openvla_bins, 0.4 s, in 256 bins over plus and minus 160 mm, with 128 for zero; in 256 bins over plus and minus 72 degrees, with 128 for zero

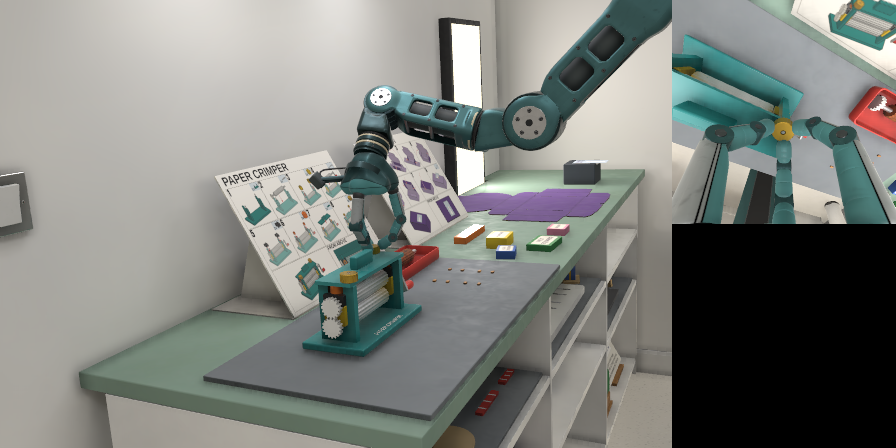R 67 35 1254, 8 98 19, 54 -20 82, 20, tips 0 -21 151, 17 10 151, -12 7 148. Base. Camera 1277, -7 -98 -19

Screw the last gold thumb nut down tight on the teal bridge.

128 128 128 128 128 128 43 128 116 132 141 137 135 117 134 132 128 128 128
